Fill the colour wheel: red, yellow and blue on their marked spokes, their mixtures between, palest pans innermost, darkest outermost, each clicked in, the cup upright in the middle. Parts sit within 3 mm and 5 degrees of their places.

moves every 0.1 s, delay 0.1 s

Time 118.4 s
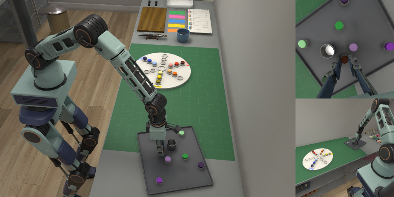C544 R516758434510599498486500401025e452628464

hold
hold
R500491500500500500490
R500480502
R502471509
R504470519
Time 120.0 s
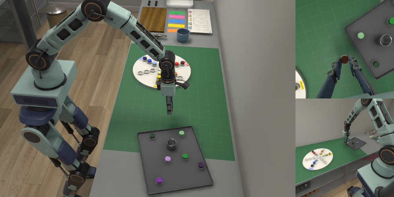C544 R529743486510599498486500401024e454618492

R513500553
R512500552
R512500554
R513500554
R513501552
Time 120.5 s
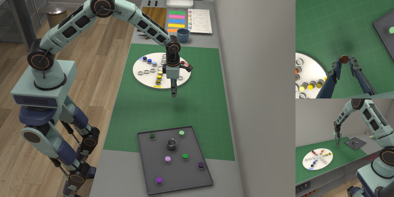C544 R537743516510599498486500401024e458622508

R513500552
R513500553
R512500554
R512501554
R512502551
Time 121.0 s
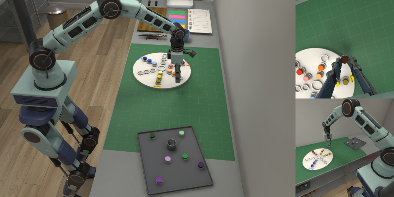C544 R544743545510599498486500401024e461632523

R511506545
R509510535
R506512522
R503511510
R501506503
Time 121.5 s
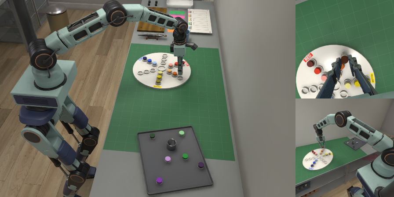C544 R548748564510599498486500401024e465647534

R501501501501501500500
hold
hold
R500509499
R500516498
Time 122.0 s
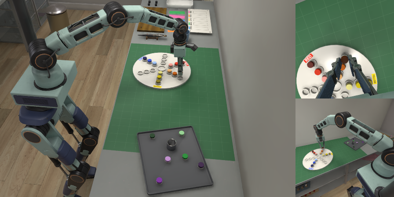C544 R549749565511599499486501401024e465648535

R501515499
R500509500
R500506500
R500507500
R500507500
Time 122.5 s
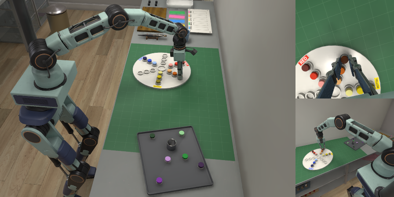C544 R549755564510599499486500401024e466652535

R500508500
R500510499500500500500
R500513499
hold
hold
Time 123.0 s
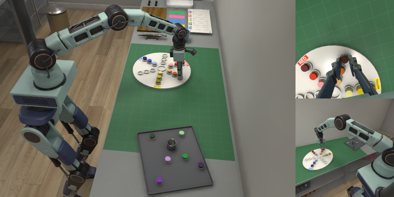C544 R549755564511599499486500401024e466652535

R500507499
R500502499500500501511
R500501499
hold
hold
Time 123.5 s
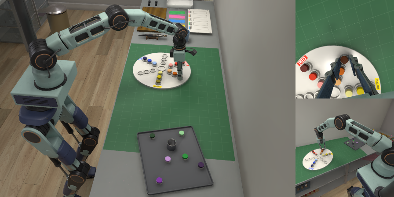C544 R549756564510599498486500401035e466652535

R500497500
R500490500
R499482496
R498480482
R499482466500501501500
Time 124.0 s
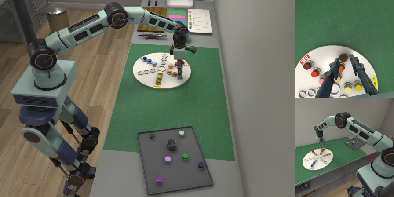C544 R548750563511599499486500401036e466649534

R498489454500502502500
R497495448500502502500
R497499445500502502500
R497500445500502502500
R497500444500502502500
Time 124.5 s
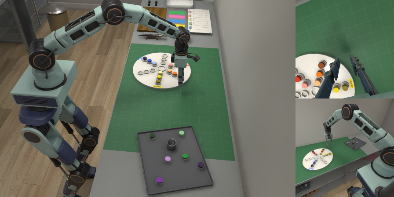C544 R547746536508600499482500402036e465638521

R497499444500502502500
R497500446500502502500
R497501445500502502500
R497500444500502502500
R497500445500502501500
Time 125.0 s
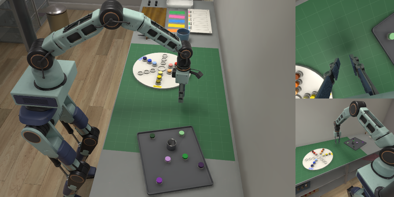C544 R545746505504600499479500402036e465634506

R498500444499502501500
R497500445500502502500
R497501445500502502500
R497502446500502501500
R498504453500502501500
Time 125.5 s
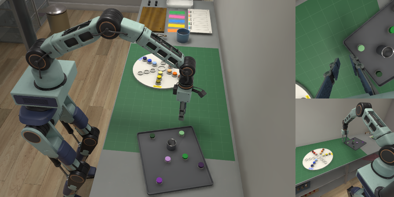C544 R543746475501600500475500403036e466635490

R498507462500502501500
R499509476
R499510487
R500506496
hold
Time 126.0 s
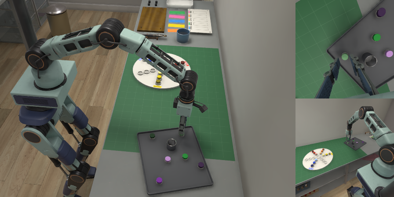C544 R542751460500600500473500404036e466640481

hold
hold
R500509501
R500517501
R501518501500500501500
R501512501500500500482
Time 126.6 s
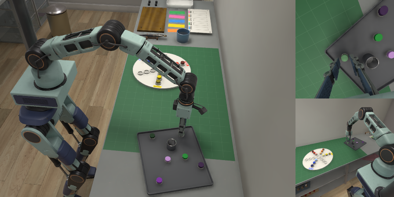C544 R542754460500600500473500404036e467642481

R500507500
R500503500500500500500
hold
R500500500
hold
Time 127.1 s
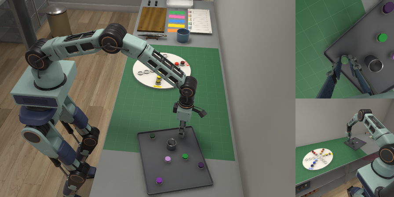C544 R542758460500600500473500404025e469645481

hold
R500500500500500500490
hold
hold
R500491500
R500481501
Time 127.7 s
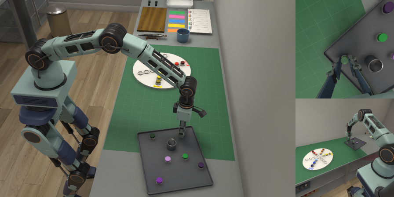C544 R542758460500600500473500404024e468645481

R498472507500499500500
R495470516500497500500
R492475531500494500500
R488484544500491501500
R486493550499490501500
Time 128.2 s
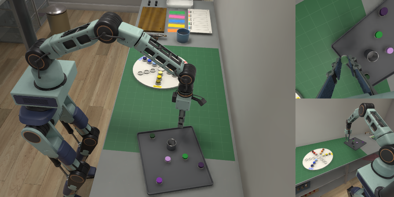C544 R540745467501600500477500403024e464634485

R486498549500490501500
R487500549501491501500
R487501549500491500500
R486500550500490500500
R486500549500490500500
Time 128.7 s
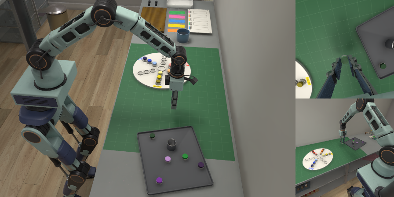C544 R533743495500600499496499400024e460625497

R486500549501490501500
R487500550501490501500
R486500551500490500500
R486500549500491500500
R486500549500491500500
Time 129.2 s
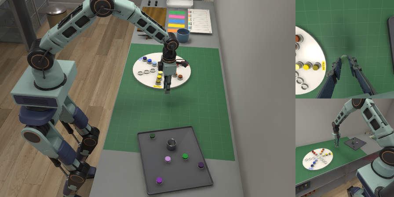C544 R526743523500600499515499401024e456621509

R487500550501490500500
R487499550501490500500
R486499550500490500500
R486500549500490500500
R486501550500490500500
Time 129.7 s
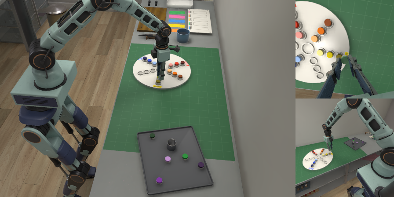C544 R519743550500600499533499406024e454621522

R486502549501490500500
R487502549501491500500
R489506543500492500500
R491510534500493500500
R494511520501496500500
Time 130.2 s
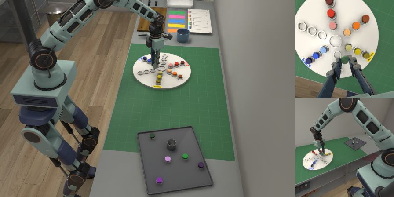C544 R512745576500600499549499413024e452626534

R498510509501498500500
R499506503
hold
hold
hold
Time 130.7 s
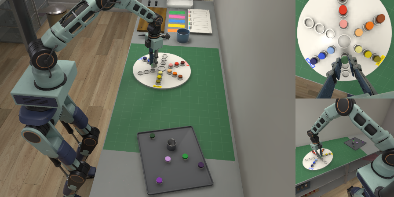C544 R510749582500600500553500415024e453629537

R500508499
R499516498
R499515499
R500510500
R500508500
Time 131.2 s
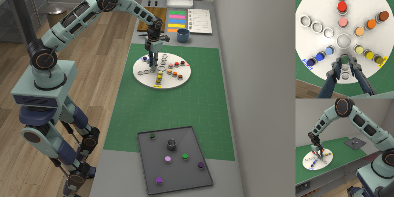C544 R510753582500600500553500415024e454631538

R500508500
R499508499
R499509499
hold
R499510499
